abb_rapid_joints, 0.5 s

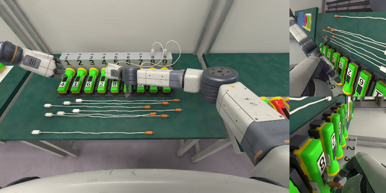R joints 70 4 -98 70 17 -26 5, 656 166 74, 78 4 -62, -1 100 6, 0, tips 14 36 124, 16 58 126, 6 45 63, -10 43 56, -22 42 51. L joints 101 82 -102 106 118 -58 -106, 512 357 218, 60 1 -80, 28 93 22, 14, tips 15 -27 124, 16 -67 126, 6 -44 74, -10 -40 66, -21 -39 59. Torso joints 705. Base. Head 0 55. Camera 121 0 606, 57 0 -82, 0 -100 0
T_ROB_R: MoveAbsJ [70.1,4.0,-97.7,70.2,16.5,-25.6,4.5], vmax, fine, tool0;
T_ROB_R: g_MoveTo 0.2;
T_ROB_R: Set_thumb [14.3,36.3,123.9];
T_ROB_R: Set_index [15.8,57.6,125.5];
T_ROB_R: Set_middle [6.5,45.4,62.9];
T_ROB_R: Set_ring [-9.8,43.1,55.9];
T_ROB_R: Set_little [-21.7,41.8,51.2];
T_ROB_L: MoveAbsJ [100.7,81.8,-101.9,106.0,117.7,-58.4,-106.3], vmax, fine, tool0;
T_ROB_L: g_MoveTo 13.6;
T_ROB_L: Set_thumb [14.9,-26.7,124.3];
T_ROB_L: Set_index [15.6,-66.7,125.5];
T_ROB_L: Set_middle [6.1,-44.1,74.0];
T_ROB_L: Set_ring [-9.8,-40.4,66.1];
T_ROB_L: Set_little [-21.0,-39.0,59.4];
Set_torso [705.4];
Set_base [0.0,0.0,0.0];
Set_head [0.0,55.1];

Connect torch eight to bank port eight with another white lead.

T_ROB_R: MoveAbsJ [70.9,4.0,-98.0,70.7,17.7,-26.2,4.3], vmax, fine, tool0;
T_ROB_R: g_MoveTo 6.6;
T_ROB_R: Set_thumb [13.6,31.1,124.2];
T_ROB_R: Set_index [14.8,62.6,125.9];
T_ROB_R: Set_ring [-10.0,42.5,56.1];
T_ROB_R: Set_little [-20.9,40.9,51.9];
T_ROB_L: g_MoveTo 13.9;
T_ROB_L: Set_thumb [15.1,-26.6,124.3];
T_ROB_L: Set_index [15.5,-67.0,125.5];
T_ROB_L: Set_middle [6.1,-44.1,73.5];
T_ROB_L: Set_ring [-9.9,-40.2,65.7];
T_ROB_L: Set_little [-20.7,-39.0,59.4];
Set_base [0.0,-0.1,0.0];
